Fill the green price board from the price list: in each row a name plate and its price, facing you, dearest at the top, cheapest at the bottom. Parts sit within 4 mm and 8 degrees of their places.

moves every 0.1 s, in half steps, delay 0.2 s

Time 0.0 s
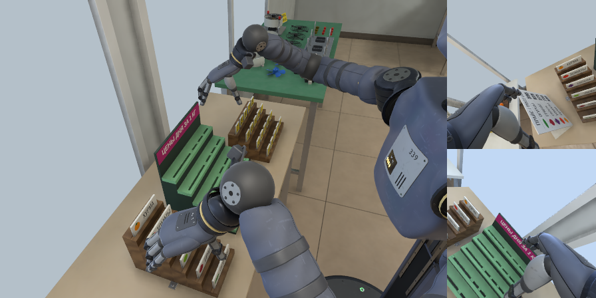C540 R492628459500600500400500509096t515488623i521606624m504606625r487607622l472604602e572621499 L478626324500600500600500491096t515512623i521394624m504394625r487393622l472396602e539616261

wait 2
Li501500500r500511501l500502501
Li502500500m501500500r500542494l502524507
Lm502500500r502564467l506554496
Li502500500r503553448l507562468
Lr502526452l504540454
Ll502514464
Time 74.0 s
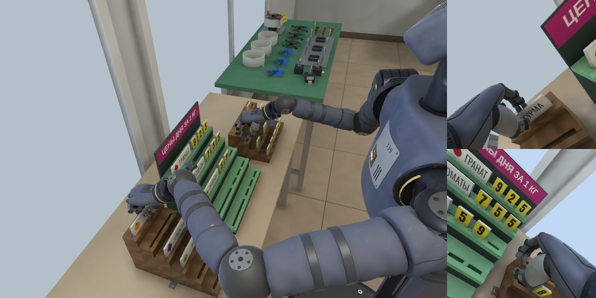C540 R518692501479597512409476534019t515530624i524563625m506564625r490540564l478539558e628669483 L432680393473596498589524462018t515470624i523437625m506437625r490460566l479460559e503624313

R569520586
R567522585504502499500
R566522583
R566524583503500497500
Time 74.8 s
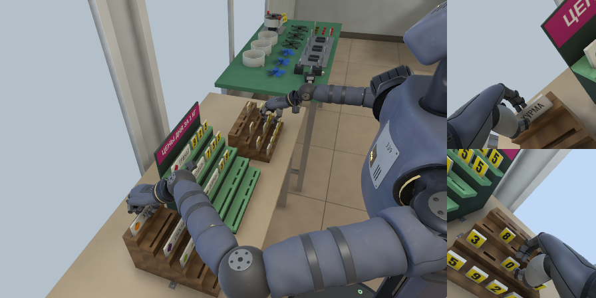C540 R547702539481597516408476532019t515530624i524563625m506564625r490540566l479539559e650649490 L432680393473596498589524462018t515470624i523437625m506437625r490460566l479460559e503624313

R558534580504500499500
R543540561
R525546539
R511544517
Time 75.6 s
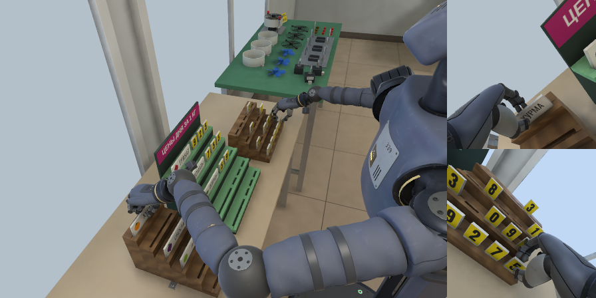C540 R561717558482597519408476532019t515530624i524563625m506564625r490540566l479539559e645652490 L432680393473596498589524462018t515470624i523437625m506437625r490460566l479460559e503625313

hold
hold
hold
hold
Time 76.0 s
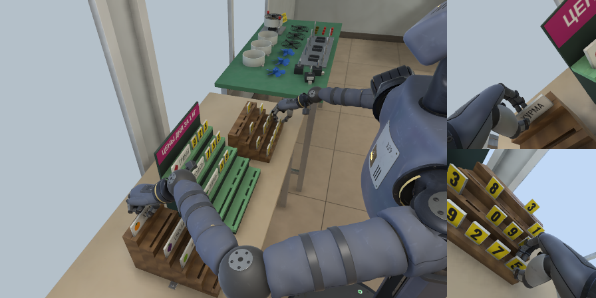C540 R561717558482596519408476532019t515530624i524563625m506564625r490540566l479539559e646652490 L432680393473596498589524462018t515470624i523437625m506437625r490460566l479460559e503625313

hold
hold
R500500500500502497500t500504500i500496500m500495500
R499500501499502496500
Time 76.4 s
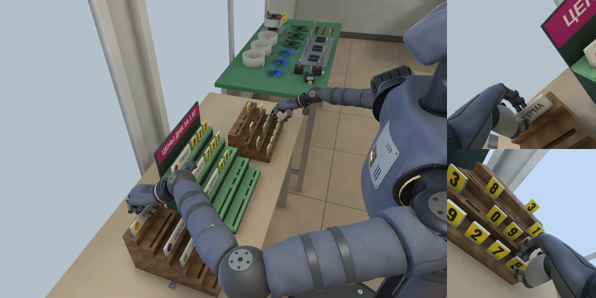C540 R561717558482596519408476532019t515530624i524563625m506564625r490540566l479539559e646652490 L432680393473596498589524462018t515470624i523437625m506437625r490460566l479460559e503625313

R499498501499502493500t500504500m500495500
R500498500498502491500t500504500i500496500m500495500
R500500500498500491500i500496500m500495500
R500498500498500491500t500504500i500496500m500495500
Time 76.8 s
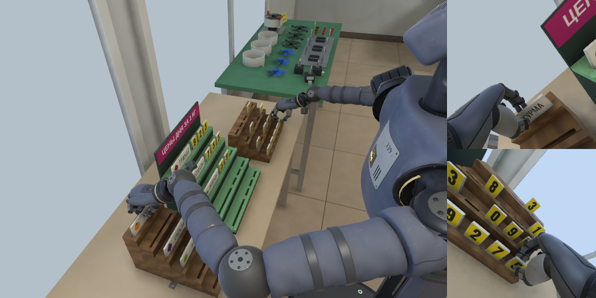C540 R561717558487597518408481534009t515534624i524559625m506558625r490540566l479539559e645649492 L432680393473596498589524462018t515470624i523437625m506437625r490460566l479460559e503625313

R500484500t500504500i500496500m500495500
R499470499t500499500i500496500m500499499
R493450498i500495500
R486434494t500506498i499499499m500497498
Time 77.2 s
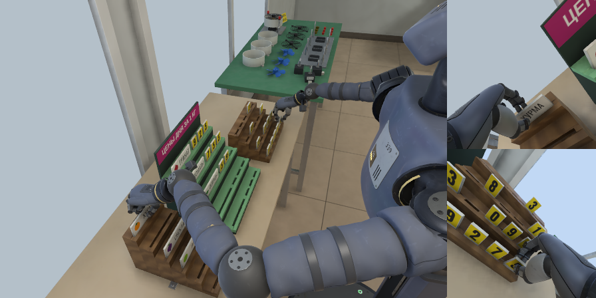C540 R560714558490598517407485534004t515536625i524555626m506554626r490540566l479539559e645646495 L432680393473596498589524462018t515470624i523437625m506437625r490460566l479460559e503625313

R468424483t501515495i499497498m500493497r500500498l500500498
R452422471499502499500t502522492i498495497m500490496r500500497
R439432458t502521492i498492496m499490495l501500497
R434444446499500499500r500500497
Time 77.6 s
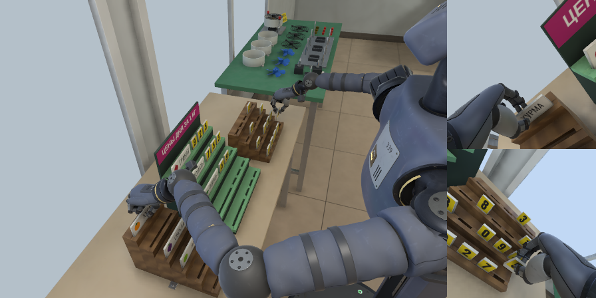C540 R554698555491598517407485534001t515537624i524554625m507553625r490540564l479539558e647639497 L433680393473596498589524462018t515470624i523437625m506437625r490460566l479460559e503625313

R433454436t502519493m499489495r500500497l501501498e478484517
R434464428l500500498
R437474422499500499500r500500497l500500498
R437482420
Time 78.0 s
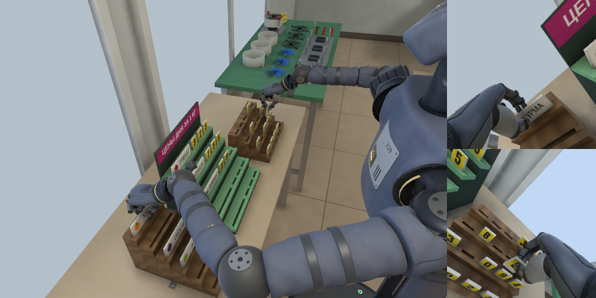C540 R540688541492598516407486534001t516538624i523554625m507553625r490540561l479540555e642636501 L432680393473596498589524462018t515470624i523437625m506437625r490460566l479460559e503624313

R440488417r500501497l500501498
R441490415
R443496414
R443498414499500499500i499492497m497489494r500501498l500501498
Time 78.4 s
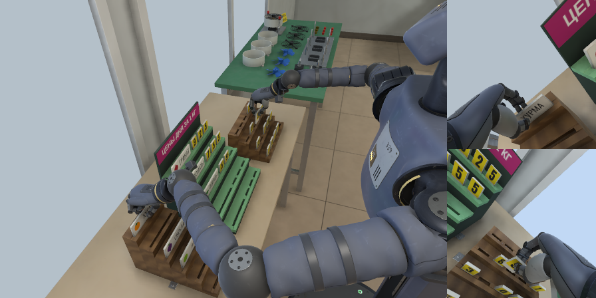C540 R526685523493598516407487535001t516538624i523554625m508553626r490541558l479540553e633636505 L432680393473596498589524462018t515470624i523437625m506437625r490460566l479460559e503624313

R443502411
R443506411
R441508413r499502499l500501499
R443508414
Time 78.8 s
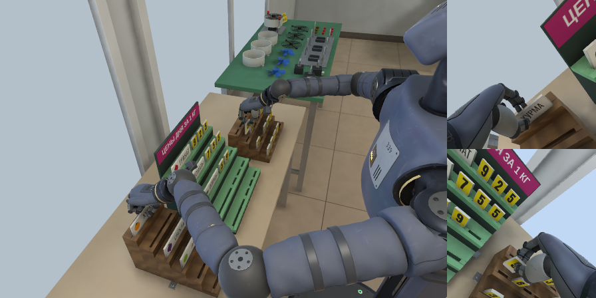C540 R514686504494599516407488535001t516538624i524554625m505552625r490542556l478541551e619647502 L432680393473596498589524462018t515470624i523437625m506437625r490460566l479460559e503624313

R442508420
R448510431499500499500
R461516455
R478518476
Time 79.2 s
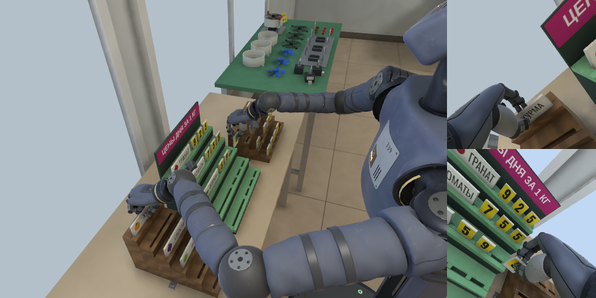C540 R502688487494599515407489535001t516538624i524554625m505552625r490543556l478542550e603660494 L432680393473596498589524462018t515470624i523437625m506437625r490460566l479460559e503624313

R493512493
R500504500
hold
hold
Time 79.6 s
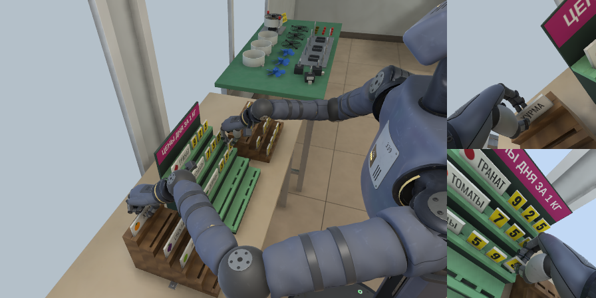C540 R499690484494599515407489535001t516538624i524554625m505552625r490543556l478542550e600662491 L432680393473596498589524462018t515470624i523437625m506437625r490460566l479460559e503624313

R499502501497488497500
R500504503496478496500
R500506503497484497500
R501510501t500519493
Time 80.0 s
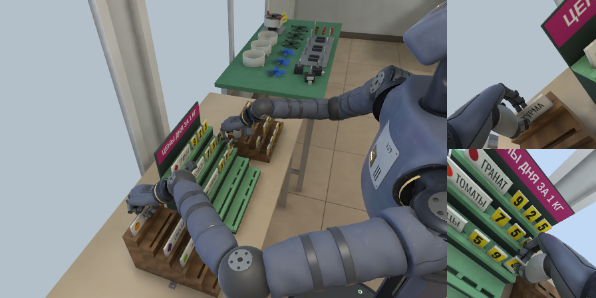C540 R498691484495599513404491527001t516538624i524554625m505552625r490543556l478542550e601660493 L432680393473596498589524462018t515470624i523437625m506437625r490460566l479460559e503624313

R501512499
R500512497
R499514499
R500516500
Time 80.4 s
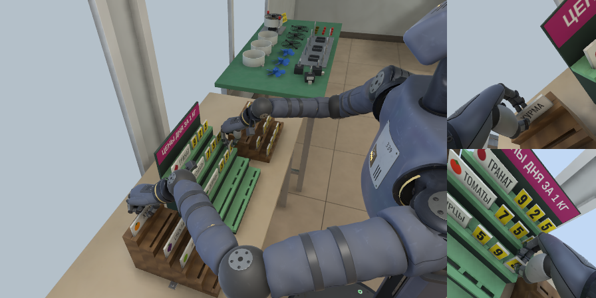C540 R499693484495599513404492525001t515538624i524554625m505553625r490543556l478542550e601661493 L432680393473596498589524462018t515470624i523437625m506437625r490460566l479460559e503624313

R501510501
hold
hold
R500500500501504504500t500514495i498494498m500491495 L499500499499500499500t500496500i500504500m500503500
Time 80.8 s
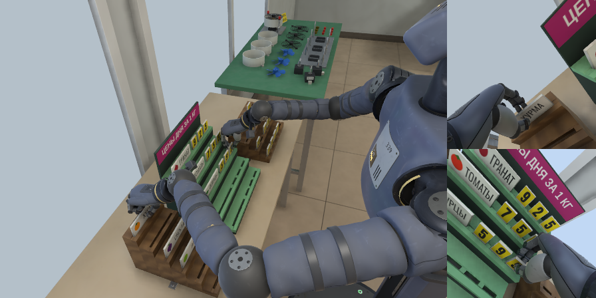C540 R499695484495599513404492525001t515538624i524554625m505553625r490543556l478542550e602661492 L432680393473596498589524462018t515470624i523437625m506437625r490460566l479460559e503624313

R501500499504506510500t500505499i499498500m500497499 L497498500497500494500i500505500m500504500
R503498497508510517500t500499500i500501500m500501500 L499496501497498494500t500496500
R504494499510512523500t500498500i501502500m499502500 L499498501497498494500t500496500i500505500m500504500
R504478499508508517500t500497499i501504499m500503499 L499500501498500491500t500496500i500505500m500504500
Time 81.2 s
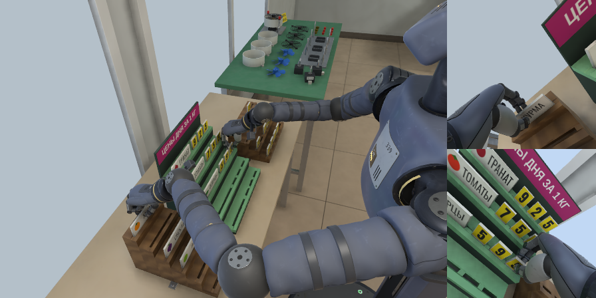C540 R499695484488598516406484529003t515536625i523555625m506553626r490543556l478542550e604663491 L432680393476597497590521462011t515466624i523441625m506440625r490460566l479460559e503624314

R504464504t500496500i500505500m500504500 L499496501498500491500t500496500i500505500m500504500
R517470528t500494500i500506500m500509500r500498504l500498504 L500484500t500496500i500506500m500504500
R536486554t500496500i500505501m501508500r500499504l500499503 L503472500499498499500t500501500i500501500m500504501
R552496574r500498507l501498506 L517464504i500500499m500505500e496476496
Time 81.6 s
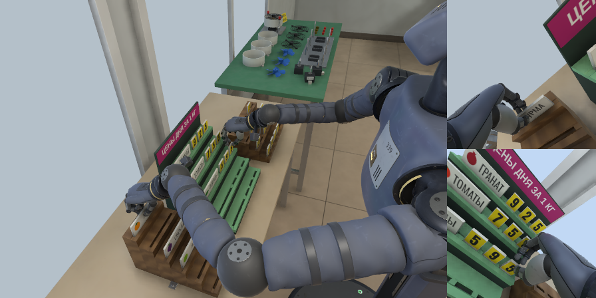C540 R500690487482596520408476532012t515532624i524560625m505559626r490543556l478542551e608662492 L432679393481598495591515462004t515464625i524445626m506444625r490460566l479460559e502622316

R560504586r500500504l501499502 L535464511t500493498i499505498m500501499
R563510589r500500504l501498504 L561474522499500499500t501484495i499508497m500503497r500500498l500500498
R560510589r500500502e565424532 L581490534t502477492i498512496m500505496r500500497
R559512587r500500502l500500503e557418529 L589502543t502478492m499508495l501500497
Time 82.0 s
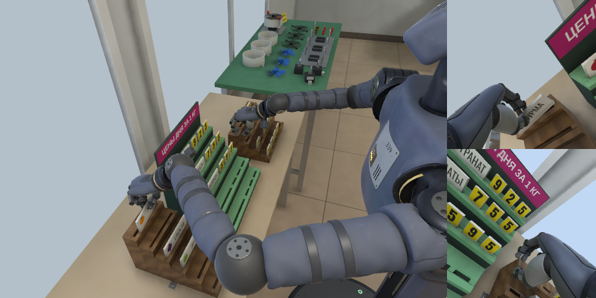C540 R513690504482596520408476532018t515530624i524563626m506564625r490541563l478539556e624649500 L440672395482598494592515463002t515463625i524447626m506445625r490460566l479460559e502618314

R559514587r500500502l500500502e549426520 L592512546t503479492m499509495r500500497
R560514589 L589516549500500497500r500500497l501499498
R560514589r500499501 L587520550i496511496l500500498e501514543
R559516587r500499501 L584524553499500499500r500500497l500500498e502512550
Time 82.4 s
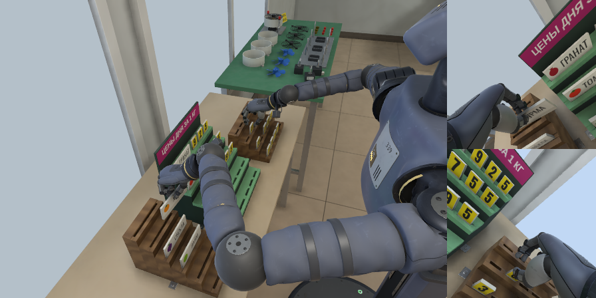C540 R525693524481596520408476531019t515530624i524563626m506564625r490541565l478539559e635633505 L459673405482598494592514463001t515462624i525448626m506445625r490460562l479460556e502620319

R559518587 L581528553499500499500
R559520590 L578534556497500497500i497511495r500499497l500499498
R556520584e495460510 L571536554
R539516560e491472508 L549530539
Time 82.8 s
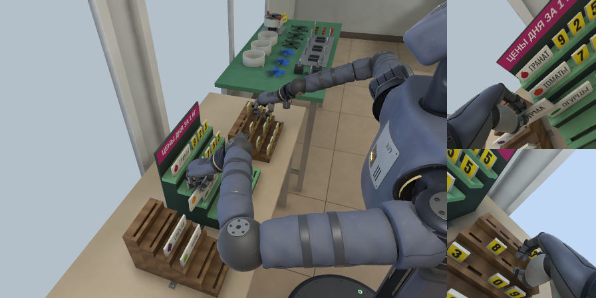C540 R538696543481596520408476531019t515530624i524563626m506564625r490540566l478539559e639622506 L477680417484598493592513463001t515462624i524447626m506445625r490460559l479460554e503625330

R524510535e490484507 L527520521t504479492r500499498l500499498
R515504522 L516516512501500499500
R515504519 L514516512
R515506519e487486504 L515516513r500499499
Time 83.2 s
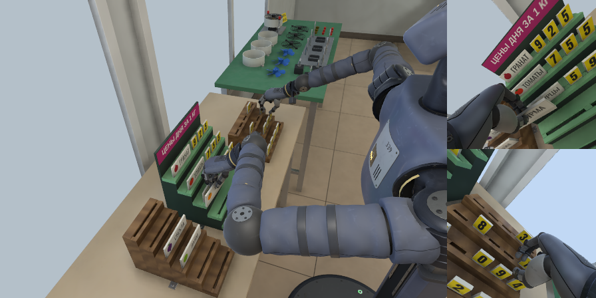C540 R544699553481596520408476531019t515530624i524563626m506564625r490540566l478539559e637617508 L485685424484598493592512463001t515462624i524447626m506445625r490458557l478458551e505628337

R516508526500502500500e494496500 L516514515
R516506529500502500500e504516496 L516514515e504506507
R516512526e512534492 L518524516e509510522
R515524525e510554488 L519546521499500499500
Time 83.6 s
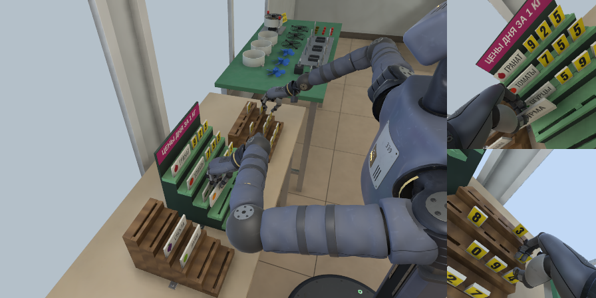C540 R547701558482596520409476533019t515530624i524563626m506564625r490540566l478539559e635616509 L489688427484599493592512463001t515462624i524447626m506445625r490458556l478458551e507631341

R511536517 L520558525
R505540509 L509552516
R500532503 L503534506e514530503
R499516499 L500516500
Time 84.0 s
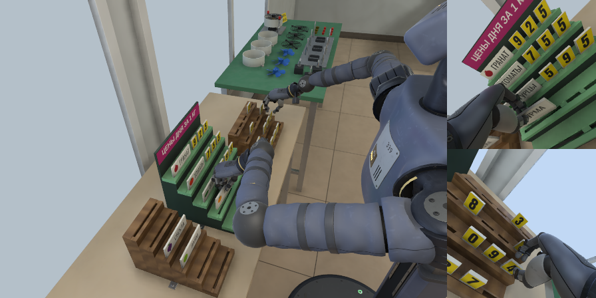C540 R550708562482596520408476533019t515530624i524563626m506564625r490540566l478539559e637628506 L492699431485599492592511463001t515462624i524447626m506445625r490458556l478458551e511636347

hold
L500498497
hold
L500498500500496500500
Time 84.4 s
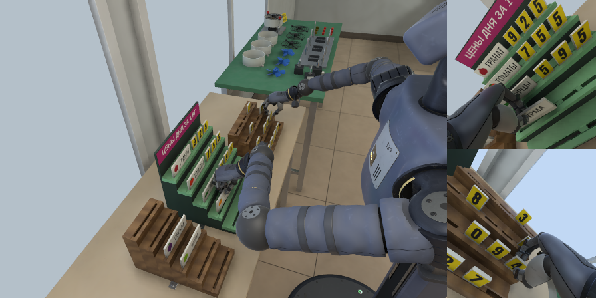C540 R550710562482596520408476532019t515530624i524563626m506564625r490540566l478539559e636630505 L492701431485599493592511463001t515462624i524447626m506445625r490458556l478458551e512639346

L499498501500488497500e511518509
L499500501499484496500e518530511
L499504499499488499500
L499504499500496500500e510518502
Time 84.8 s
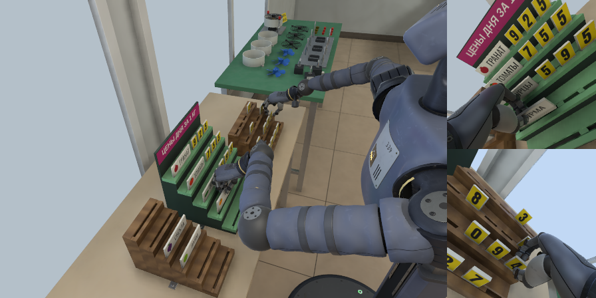C540 R550710562482596520408476532019t515530624i524563626m506564625r490540566l478539559e636630505 L492701431487599491595509469001t515462624i524447626m506445625r490458556l478458551e514642348

L500504500e510520496
L499508499e509518498
L499510499t505480492i497512495m500508496r499499500
L500512500
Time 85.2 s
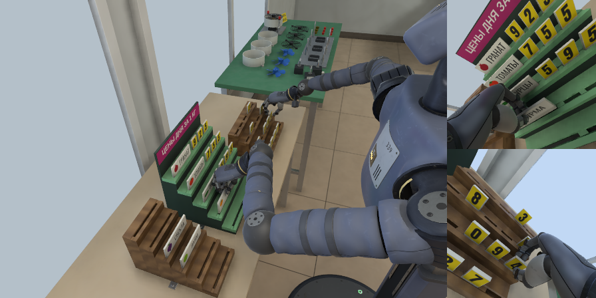C540 R550710562482596520408476532019t515530624i524563626m506564625r490540566l478539559e636630505 L492703431488599491595509471001t515462624i524447626m506445625r490458556l478458551e516646348

L501516501
L503516500
L501508499
hold
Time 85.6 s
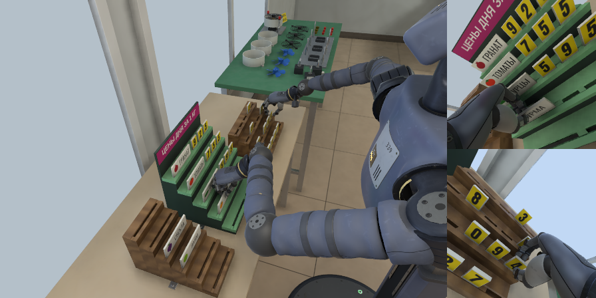C540 R550710562482596520408476532019t515530624i524563626m506564625r490540566l478539559e636630505 L492706431488599491595509471001t515462624i523447626m507445625r489457556l478458551e517648348

hold
hold
R499500499e506522492
Re511540482
Re509542481
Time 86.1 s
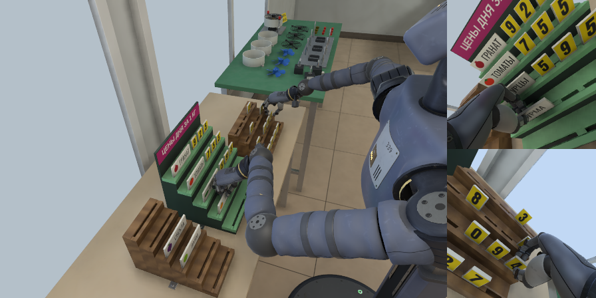C540 R549710562482596520408476532019t515530624i524563626m506564625r490540566l478539559e637632505 L492706431487599491595510471001t515462624i523447626m507445625r489457556l478458551e517648348

Re508544479
R500500500500498500500e505550476
Re500554473
Rt500504500i500494500m500495500e497548473 Lt503487496i499508497m499506498
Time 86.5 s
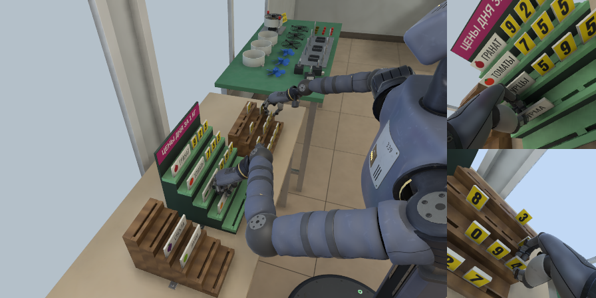C540 R550710562482596520408476532019t515530624i524563626m506564625r490540566l478539559e639642500 L492706431487599491595510471001t515462624i523447626m507445625r489457556l478458551e517648348

R500500500499502499500e494530484 L500500500501504504500t501497499i500502499m500501499
R500500500497502494500i499494500m500495500e494510497 L501500499504508513500t500501500i500499500m500499500e505516485
R499498499496500493500t500504501i499494500m500495500 L503498497508514520500t500502500i500498500m500497500e507526475
R499498499496500493500t500503500i500494500m500495500 L503490497508516520500t500503500i499497500m500496500
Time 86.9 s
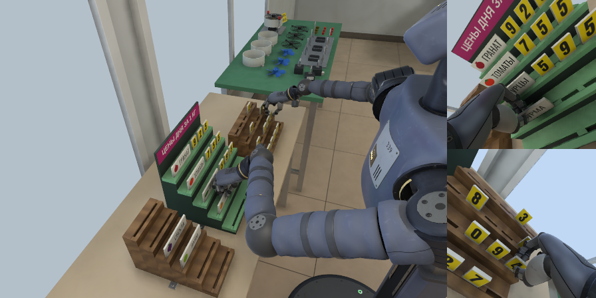C540 R550710562484597519408478533010t515533624i524557626m506559625r490540566l478539559e638649496 L492706431483598493594514468003t515464625i524446626m507445625r489457556l478458551e517649346

R497498500498502491500t500504500i500494500m500495500 L502472496505510512500t500505500i500493500m500495500r500500501l500500501
R497494500499500493500t500502500i500498499m500495500 L496456487t500507499i499491499m500494500r500502503l501502503
R500482500497500497500t500503499i499496498m500499499 L485450463503500500500t500504499r500501503l501502505
R499464499t501511496i498493497m500497497r500500498l501501499 L469454436504500499500t500502500i500496500r500502506l500501503
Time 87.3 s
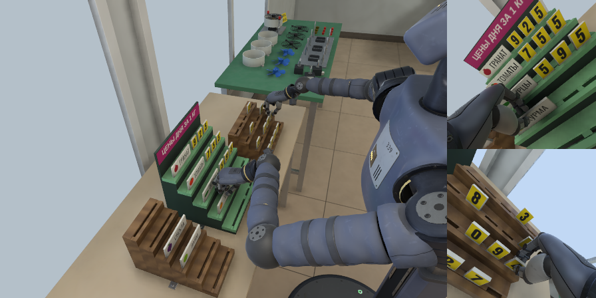C540 R549709562489598517407484533004t515535625i524554627m506554626r490540566l478539559e636646498 L492700430474596498589524462014t515468625i523440626m507439625r490457557l478459552e516649341

R488438492t502520493i498493497m499494496r500500497l501501497 L451462417506500497500r500500504l500500502e471474410
R474424483501500499500t503524491i498494497m499493496 L441470410506500497500r500500504l500500502e476470403
R455422468m499491496r500500497 L434474411506500497500r500500502e484474403
R440432449499500499500t505523491i499494497r500500497l501500498 L431480416506500497500i500501500r500500502e492474409
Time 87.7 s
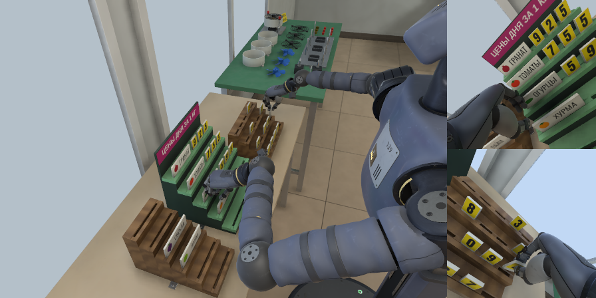C540 R547698561490598516407485534001t513535624i523549625m506553624r490540563l479540557e638640501 L482692414474597502590524463019t515470625i523436626m507437625r490459563l478460556e510644323

R436448431l500500498 L428482419506500497500r500500502l501500502e498474415
R438462418t505522492r500500497l500500498 L426486419506500497500r500500502e503474421
R446476409499500499500i498494497l500500498 L426490419e507476428
R450484402r500501497l500501498 L432498429504500499500r500501501l500500501e509480442
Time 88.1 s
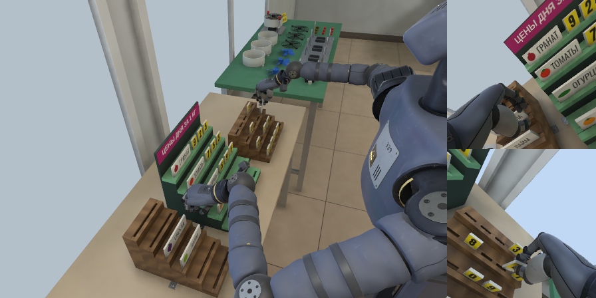C540 R533686547491598516407486534001t513536624i524549625m506553624r490540561l479540555e635635504 L467688396476597506590524464019t515470625i523437626m507437625r490459565l478460558e509639303

R455494398 L450516448504500499500l500501501
R458500398r500501498l500501498 L469528469
R462506399 L486536488501500499500
R465510397499500499500 L496532498
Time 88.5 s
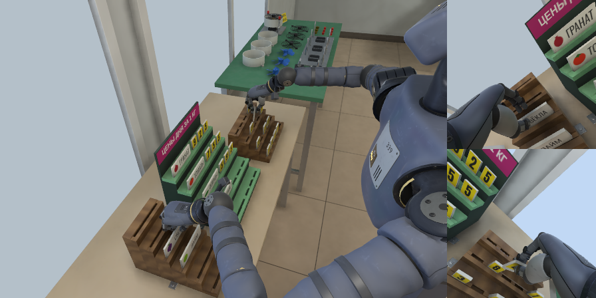C540 R523684524491598516407486534001t513535625i523549625m506553624r490541558l478541553e630638504 L455690384477597508590524465019t515470625i523437626m507437625r490460566l478461559e511637294

R468514394t505523492r500501499l500501499 L501516501
R469514393
R470516394
R472520396r500501499 L500500500
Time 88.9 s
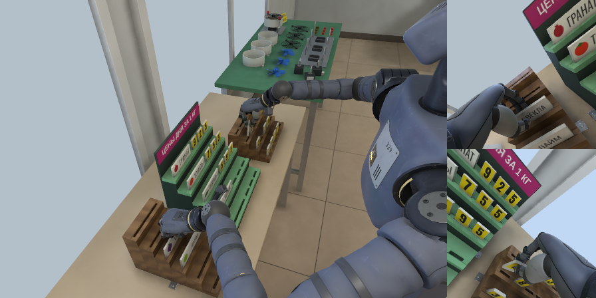C540 R516687502492598516407487534001t513536625i523549625m506553624r490542557l478542551e622650500 L455695384478597509590524465019t515470625i523437626m507437625r490460566l478461559e512639295

R473522394499498499500
R473524394
R472526396499500499500
R469528398
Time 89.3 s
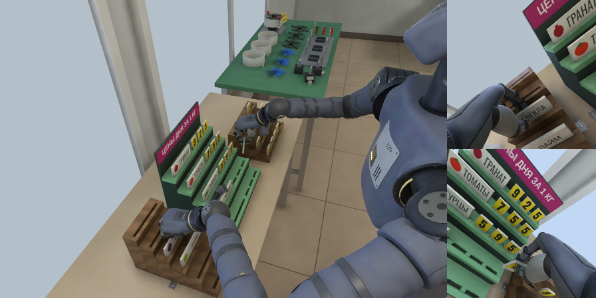C540 R510691478493599515407488534001t513536625i523549625m506553624r490543556l478542551e611664490 L455695384478597509590524465019t515470625i523437626m507437625r490460566l478461559e512639295

R467528405
R471530421
R479530448t506523491i499494497m499491495
R488528475
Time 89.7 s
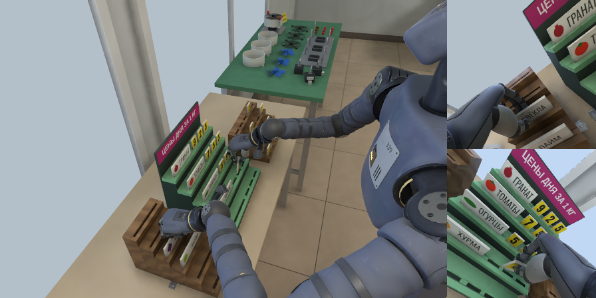C540 R503698458493599515407488534001t513536625i523549625m506553624r490543556l478542551e599674477 L455695384478597509590524465019t515470625i523437626m507437625r490460566l478461559e512639295

R496516493
hold
hold
hold
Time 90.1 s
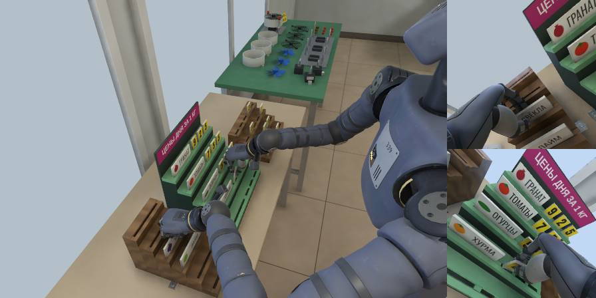C540 R501701455493599515407488534001t514535625i524549625m505553624r490543556l478542551e598676474 L455695384478597509590524465019t515470625i523437626m507437625r490460566l478461559e512639295

R499498499500512497500
R496498498500524494500
R494500500499530493500
R494500500499528493500
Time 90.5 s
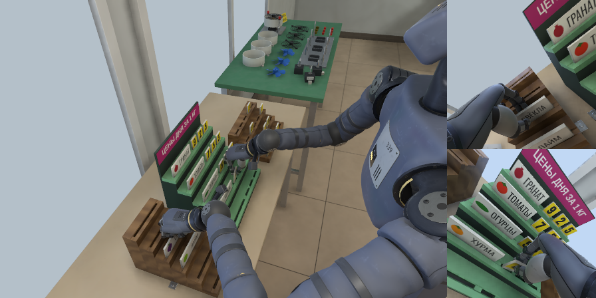C540 R501701455496599515410490542001t514535625i524549625m505553624r490543556l478542551e595677471 L455695384478597509590524465019t515470625i523437626m507437625r490460566l478461559e512639295

R497502500499516496500
R500506500
R501510501
R501514501
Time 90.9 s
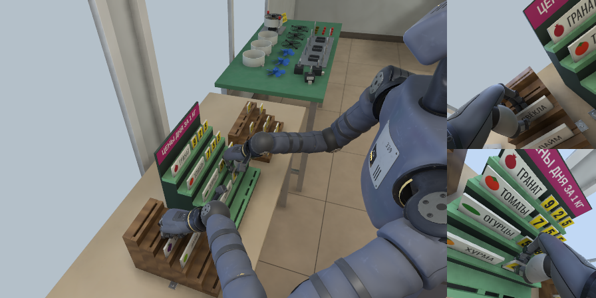C540 R501702455502599514416494554001t514535625i524549625m505553624r490543556l478542551e591679467 L455695384478597509590524465019t515470625i523437626m507437625r490460566l478461559e512639295

R500516500e501500504
R500516500e501500504
R503516500501500499500e503500500
hold
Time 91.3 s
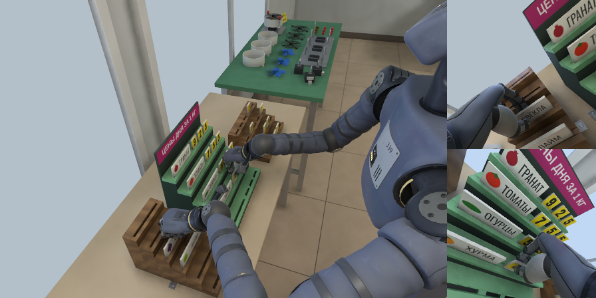C540 R500704455501599514416493554000t514535625i524549625m505553624r490543556l478542551e592679468 L455695384478597509590524465019t515470625i523437626m507437625r490460566l478461559e512639295

R501516501
hold
R501514501
R503504500t507524491
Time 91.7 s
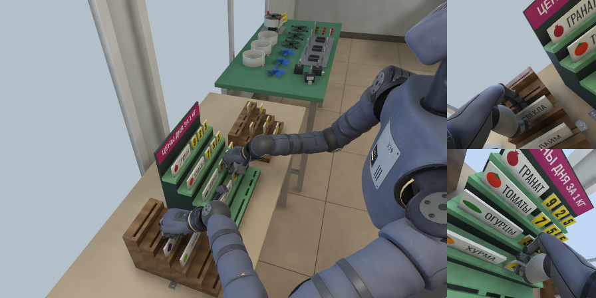C540 R500704455501599515416492554000t514535625i524549625m505553624r490543556l478542551e592679467 L455695384478597509590524465019t515470625i523437626m507437625r490460566l478461559e512639295

R503492503
R500484503
R500480500
R501486499
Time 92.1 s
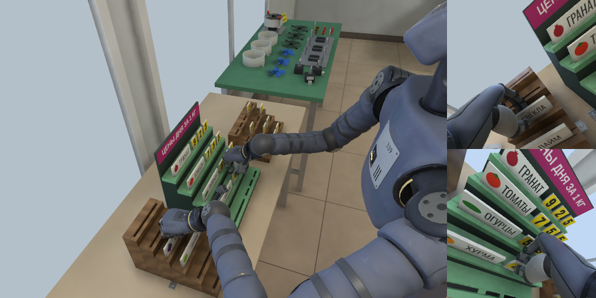C540 R501702455502599515416493554001t514535625i524549625m505553624r490543556l478542551e591678468 L455695384478597509590524465019t515470625i523437626m507437625r490460566l478461559e512639295

hold
hold
hold
R501508501497498503500
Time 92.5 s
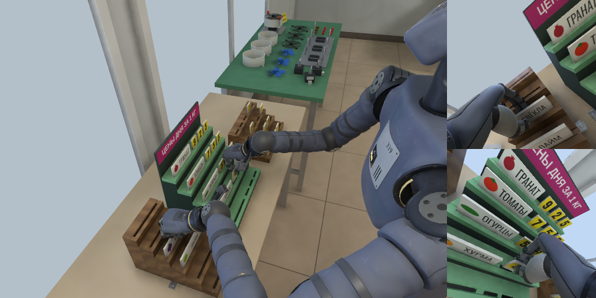C540 R501700455502599515416493554001t514535625i524549625m505553624r490543556l478542551e591678468 L455695384478597509590524465019t515470625i523437626m507437625r490460566l478461559e512639295

R503512503494494505500
R503512503
R501510501
R500512500
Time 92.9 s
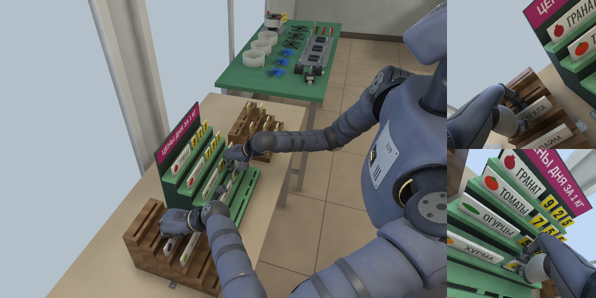C540 R501702455499599512415493552001t514535625i524549625m505553624r490543556l478542551e594678469 L455695384478597509590524465019t515470625i523437626m507437625r490460566l478461559e512639295

R499512499
R497514500
R499516501
hold
